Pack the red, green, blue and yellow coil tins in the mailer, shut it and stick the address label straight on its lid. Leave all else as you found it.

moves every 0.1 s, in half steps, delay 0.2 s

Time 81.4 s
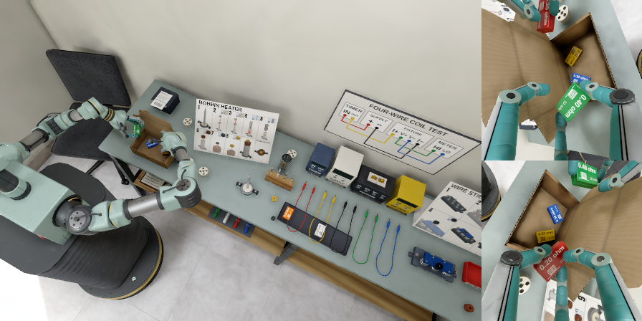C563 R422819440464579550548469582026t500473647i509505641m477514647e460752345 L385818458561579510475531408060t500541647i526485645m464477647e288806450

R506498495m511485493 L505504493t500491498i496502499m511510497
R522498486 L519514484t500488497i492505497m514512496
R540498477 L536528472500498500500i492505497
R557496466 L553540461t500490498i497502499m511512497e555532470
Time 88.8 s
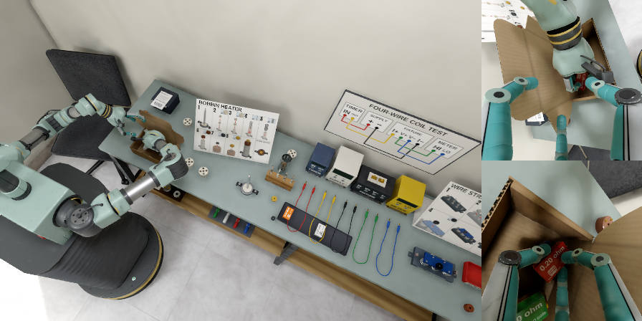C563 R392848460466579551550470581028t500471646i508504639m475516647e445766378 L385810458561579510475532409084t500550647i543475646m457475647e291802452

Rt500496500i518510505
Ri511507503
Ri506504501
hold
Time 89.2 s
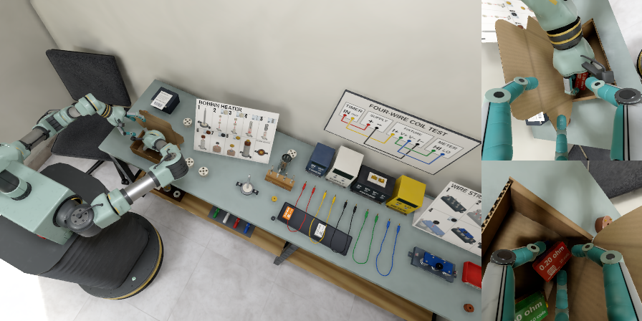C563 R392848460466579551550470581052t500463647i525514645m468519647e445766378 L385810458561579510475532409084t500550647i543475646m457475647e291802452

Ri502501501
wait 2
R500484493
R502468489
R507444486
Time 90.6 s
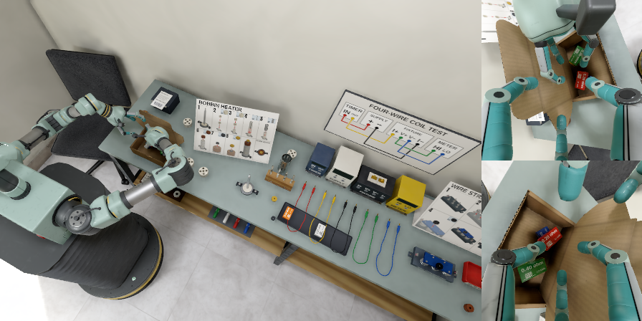C563 R402827451466579551550469581058t500463647i532518647m468519647e453751364 L385810458561579510475532408084t500550647i543475646m457475647e290802452

R557448466500498500500e520494443
R550454476500496500500
R546460483
R538468487
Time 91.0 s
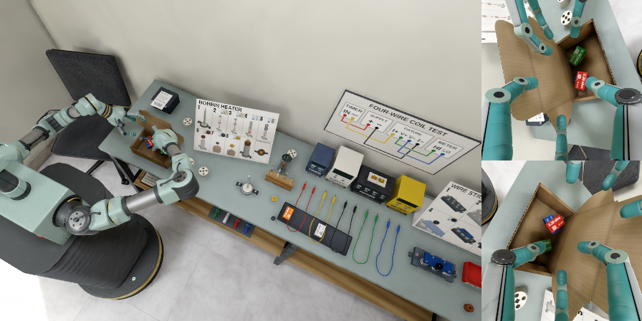C563 R413818442465579551549469581058t500463647i532518647m468519647e458748350 L385810457561579510475532409084t500550647i543475646m457475647e291802452

R528474490
R517484492
hold
hold
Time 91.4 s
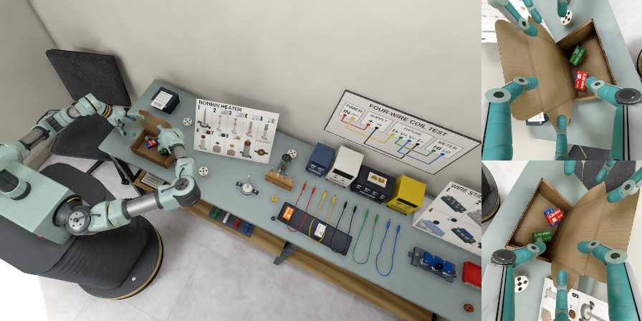C563 R421812440465579551548469582058t500463647i532518647m468519647e460748344 L385810458561579510475532409084t500550647i543475646m457475647e291802452

hold
R503490492506480492500t500504500i496498500m504497500 L485488497510520500500t500496500i496502500m503502500
R510484485514460483500t500512500i489494500m511493500 L473480496521540502500t500488500i489506500m510506500
R516480480520446477500t500512500 L466474501530556501500t500488500m510506500
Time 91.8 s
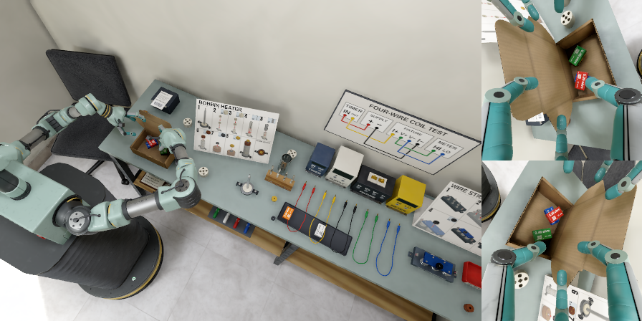C563 R422811440465579551548469582058t500463647i532518647m468519647e460748343 L385810458561579510475532409084t500550647i543475646m457475647e291802452

R518480481521442476500t500504499i494496498m506497498 L462474506533562501500t500488500i490506500m510506500
R523482484522442474500t500512496i484490493m516491493 L463478516533564501500t500488500i490506500m511506500e475496505
R527484489524440475500t500504499i494496498m506497498 L464482524533564501500t500488500i490506500m511506500e482500502
R529486493524440475500t500511496i487493494m513492494 L467488531533564501500t500494500i490505500m510506500
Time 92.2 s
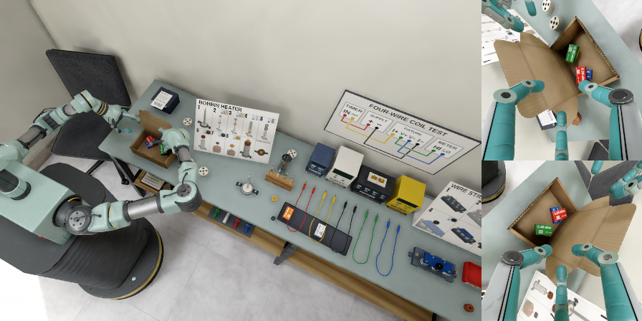C563 R424809437460578548522457588035t500474646i522513647m478513647e461751340 L381807457562578505452543424061t500538647i533481647m466480647e286800453

R532488495524440475500t500496502i505503503m495503503 L468492536534564499500t500494500i496502500m505503500
R532490500524442475500i507504503m493504503 L472494541536564498500t500498499m502501499
R534492504524442475500t500494503 L472496544536564498500t500492498i493504497m508505497
R533494508524442475500i505503502m495503502e494512530 L477500545536564498500t500499500i498501500m502501500e510500500
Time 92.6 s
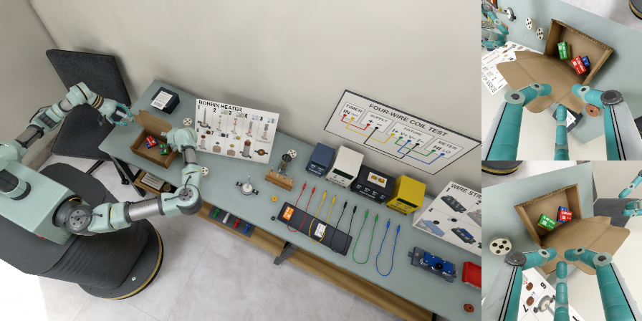C563 R430807436455578544485445582014t500482643i512507642m488507642e462755339 L375805462562578497429555457037t500527647i522487647m477487647e283800454

R532498510524442475500 L481502545534562497500t500496499i494504498m506504498e518500498
R530500513526440476500 L487506544534564497500t500502501i502499501m498499501e526498498
R528502516526440476500 L488508543534564497500e529492500
R526504518525440478500 L493510539534564497500
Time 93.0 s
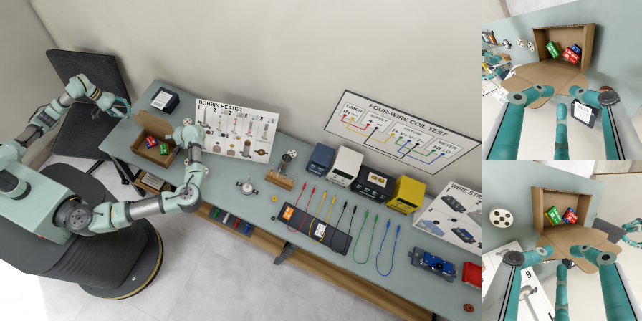C563 R436806437452578540452439562031t500476646i520512646m479512646e462757342 L372805470561578490421561497028t500522646i519489646m481489646e283800454

R523506520525442478500 L496510534533564494500
R519506522525442478500 L501512530533564494500
R513510523525440478500 L503512524532564493500
R510510524525440478500 L508512517531564494500
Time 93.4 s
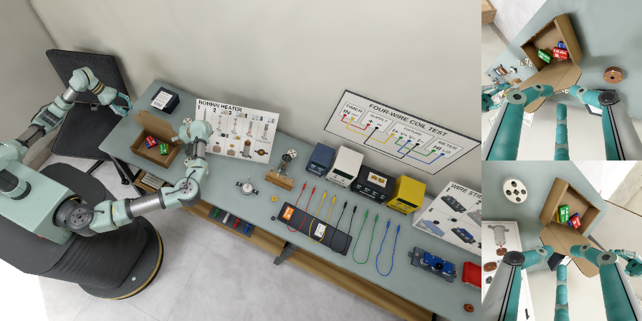C563 R441807440449579534427440532032t500476647i521512646m479512647e460760349 L371807477558580482429560537031t500523647i521488646m480488646e287798454

R504510522524444480500 L509510511529560493500
R501506516516462487500 L507504505521544495500e542490495
R498502506508480491500 Le528496495
R498498499502494497500 L498496499
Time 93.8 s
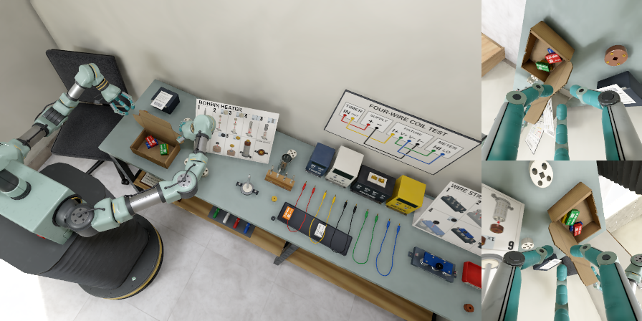C563 R443809444449581528415447496032t500476647i521512646m479512647e456763358 L372810480553581476452553570032t500523647i521488646m480488646e293795454

R497496498
L497498498
hold
hold
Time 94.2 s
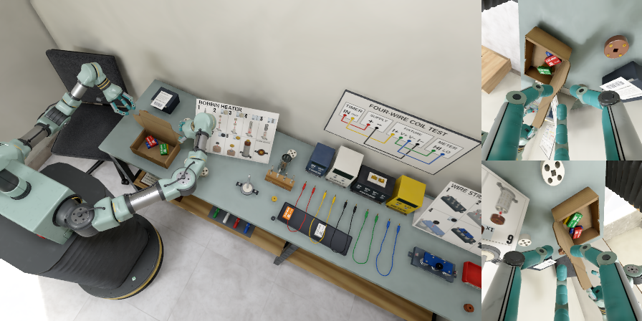C563 R444810445449582526414451486032t500476647i521512646m479512647e456764360 L373810481552582474460550577032t500523647i521488646m480488646e296795454

R493508503 L506508495502500501500
R487520505 L517520490
R480532508 L525532485
R475538512 L525538485
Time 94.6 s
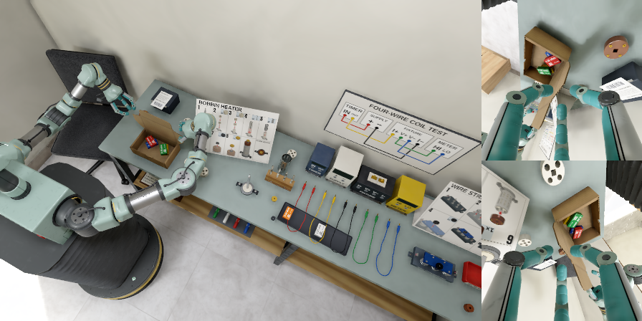C563 R443811445449582526414451486032t500476647i521512646m479512647e455764360 L373811480551582474460549577032t500523647i521488646m480488646e296795453

R473536511 L522536486
R476530510 L518530488
R481522506 L513522492
R486514503 L509514494
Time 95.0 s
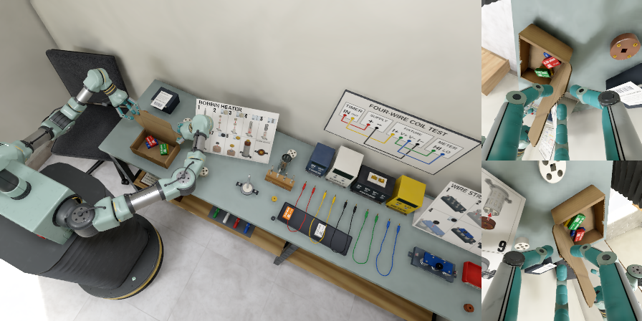C563 R440818447449582526414451486032t500476647i521512646m479512647e455768362 L378817478551582475460549577032t500523647i521488646m480488646e300799451

R490506500 L503506495
hold
hold
Rt500504500i497498500m504498500 Lt500496500i497502500m503502500
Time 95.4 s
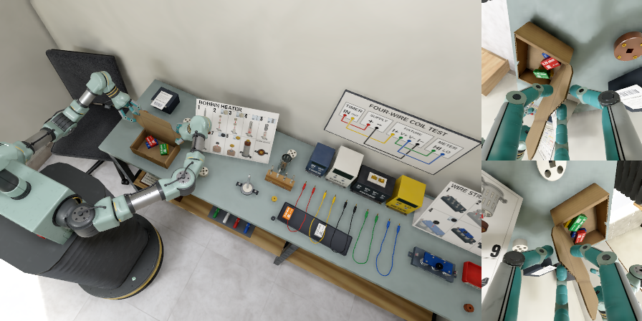C563 R438820448449582526414451487032t500476647i521512646m479512647e454770363 L380820477551582475460549577032t500523647i521488646m480488646e302801449

Rt500505500i496498500 Lt500495500m504502500
Rt500505500i496498500m504498500 Lt500495500i496502500m504502500
Rt500505500i496498500m504497500 Lt500495500i496502500m504502500
Rt500505500i496498500m504498500 Lt500495500i496502500m504502500
Rt500505500i496497500m504497500 Lt500495500i496502500m504502500
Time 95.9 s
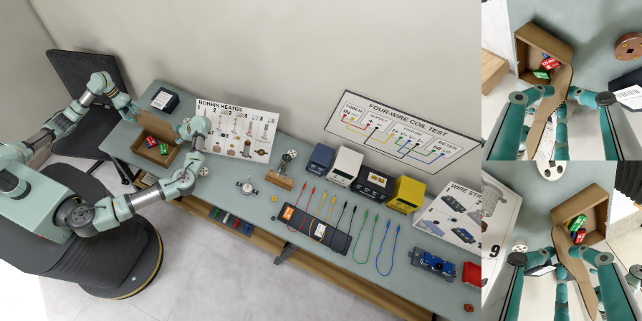C563 R438820448449582526414451486024t500481647i518510647m482510647e454770363 L380820477551582475460549577024t500519647i518490646m483490646e302801449

Rt500505500i496497500m505498500 Lt500495500i496502500m504503500
Rt500505500i496497500m505497500 Lt500495500i496502500m504503500
Rt500505500i495498500m505497500 Lt500495500i496502500m504503500
Rt500505500i495498500m505497500 Lt500495500i496503500m504502500
